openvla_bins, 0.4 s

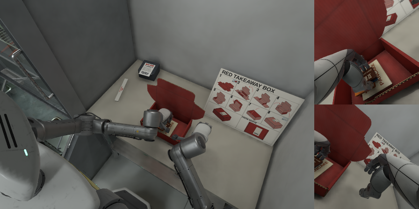R 203 154 955, 11 44 89, 52 -79 33, 57, tips 13 14 134, 25 87 136, 7 87 135, -11 87 131. L 49 112 1107, 1 58 82, -53 70 -48, 42, tips 14 -22 134, 25 -80 135, 7 -80 135, -11 -80 132. Base. Camera 1827, -2 -57 -82

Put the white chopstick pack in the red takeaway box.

128 128 128 128 128 128 139 128 128 128 128 128 128 128 128 128 128 128 128 128 128 128 128 128 128 126 128 130 128 128 126 128 128 126 128 127 125 128 128 128 128
